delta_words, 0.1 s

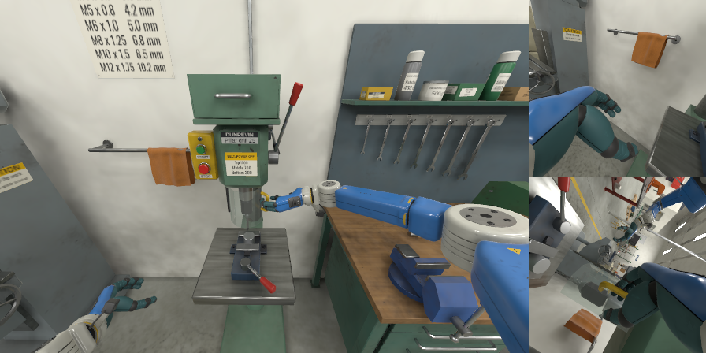R 16 375 564, -63 30 72, -76 0 -65, 28, tips 15 25 125, 22 66 124, 4 69 125. L -344 517 310, 43 64 63, 82 0 -57, 66, tips 15 -6 124, 21 -87 126, 5 -88 126. Base. Head 0 26. Camera 1612, 0 44 90, 100 0 0

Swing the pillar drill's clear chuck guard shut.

R right 1 tipaway 0 open 7t500497500i499506499m500502500 L right 1 tipaway 0 close 1t500501500 B500500500 E500500
